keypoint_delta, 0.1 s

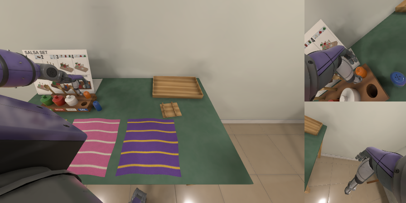R 572 223 58, 0 100 0, 47 0 88, 96, tips 15 -12 123, 21 106 124, 4 106 125, -13 107 122. L -433 430 484, 0 100 0, -9 0 -100, 50, tips 15 -14 125, 24 -79 125, 6 -80 125, -10 -41 66. Base. Head 28 48. Camera 536, 0 74 67, 100 0 0

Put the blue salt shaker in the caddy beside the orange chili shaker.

R500500500 L508480493497500505505500495t500500500i500500500m500500500r500500500 B500500500
